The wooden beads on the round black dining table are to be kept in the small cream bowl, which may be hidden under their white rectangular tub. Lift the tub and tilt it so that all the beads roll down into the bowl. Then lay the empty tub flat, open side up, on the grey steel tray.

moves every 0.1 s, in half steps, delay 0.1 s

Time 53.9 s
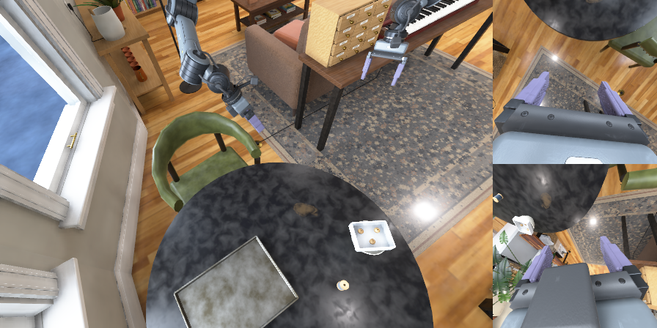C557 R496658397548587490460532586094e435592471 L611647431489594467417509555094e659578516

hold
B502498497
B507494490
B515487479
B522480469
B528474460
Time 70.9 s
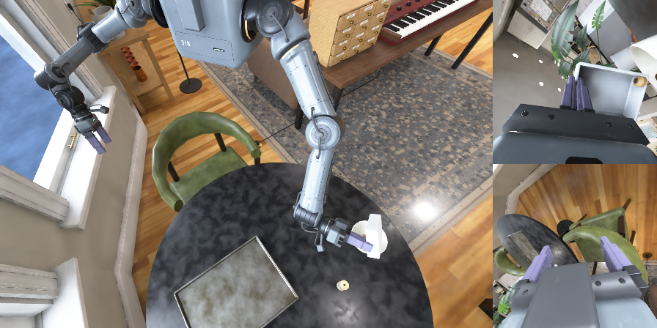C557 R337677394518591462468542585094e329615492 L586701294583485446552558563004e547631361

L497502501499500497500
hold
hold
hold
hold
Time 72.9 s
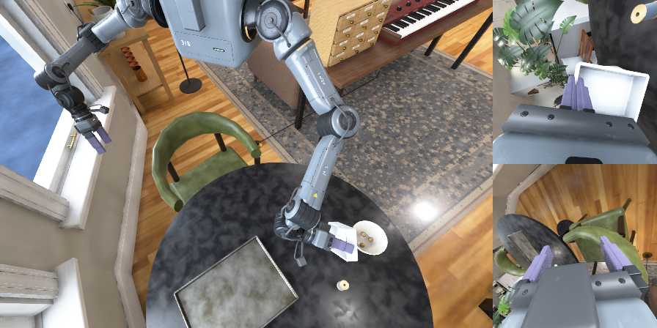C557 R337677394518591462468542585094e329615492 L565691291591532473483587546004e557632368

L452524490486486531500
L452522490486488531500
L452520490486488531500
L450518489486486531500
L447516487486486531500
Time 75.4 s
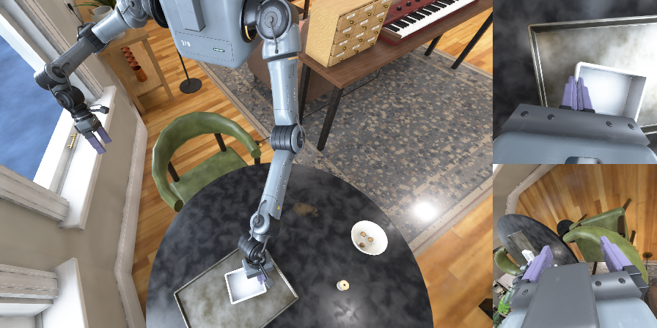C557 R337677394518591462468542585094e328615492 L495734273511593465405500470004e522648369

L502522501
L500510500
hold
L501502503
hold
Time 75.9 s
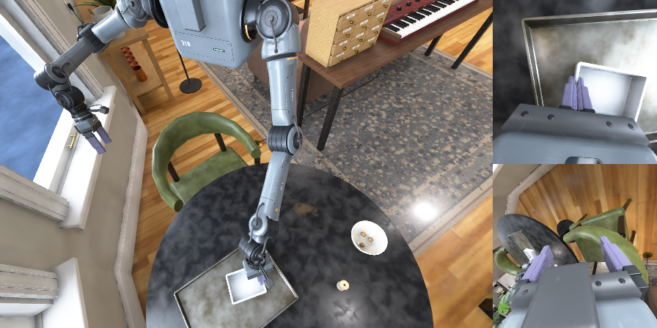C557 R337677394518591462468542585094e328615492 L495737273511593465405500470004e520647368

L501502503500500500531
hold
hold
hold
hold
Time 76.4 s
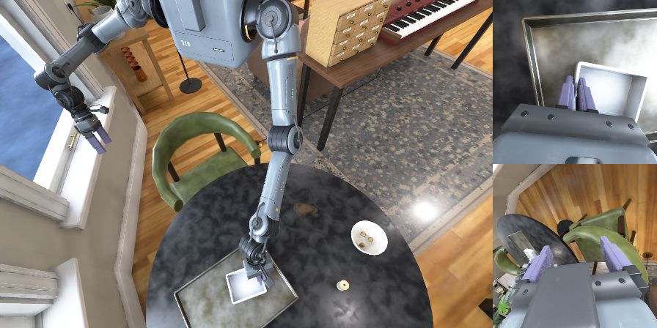C557 R337677394518591462468542585094e328615492 L496738274511593465405500470018e520647368

hold
L499496497
L498478499e505506509
L499456502502500501540e518512519
L499434508502500501540
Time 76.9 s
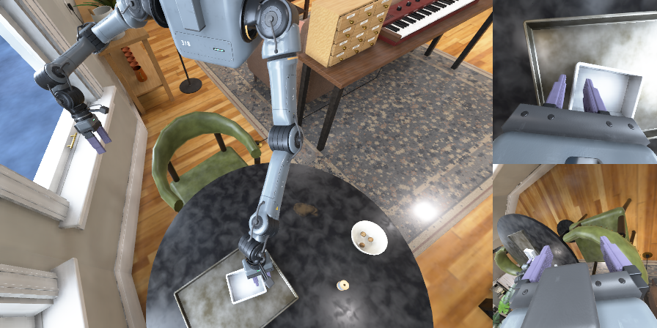C557 R337676394518591462468542585094e328615492 L495734274511593465405500470035e520648369

L499418513500500500540
L496412518500500500540
L492416523500498500540
L489430524501498498540
L493448521501500498532
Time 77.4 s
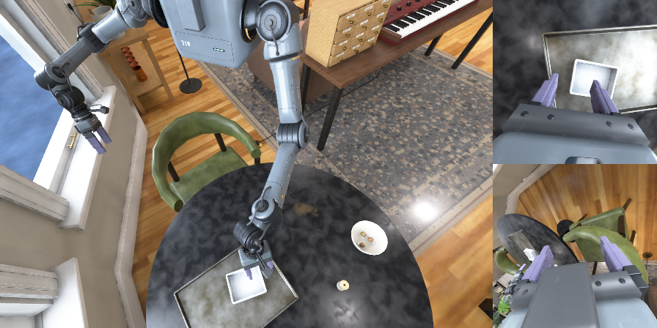C557 R337677394518591462468542585094e328615492 L494712278511593464405499469069e527653377

L497472512
hold
hold
hold
hold
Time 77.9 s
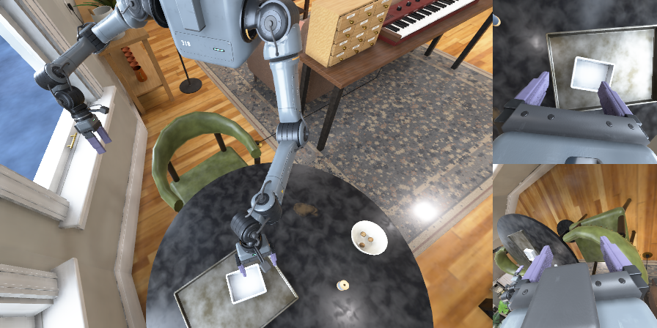C557 R337677394518591462468542585094e329615492 L493707280511593465405500469094e527654379

hold
hold
hold
hold
hold
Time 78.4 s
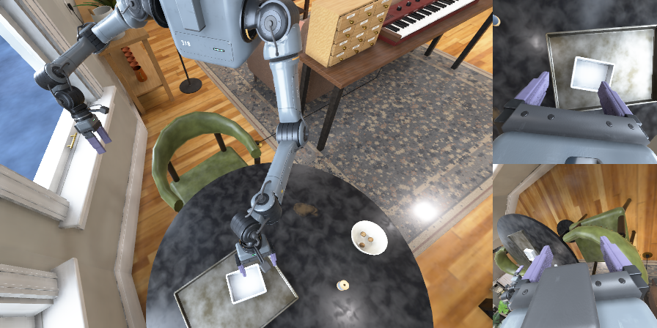C557 R337677394518591462468542585094e329615492 L493707280511593465405500469094e527654379

hold
hold
hold
hold
hold
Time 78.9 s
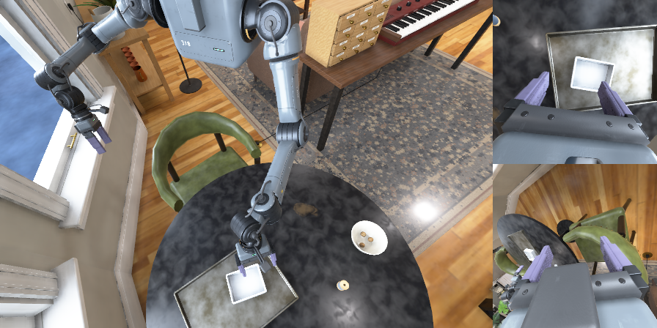C557 R337677394518591462468542585094e329615492 L493707280511593465405500469094e527654379

done
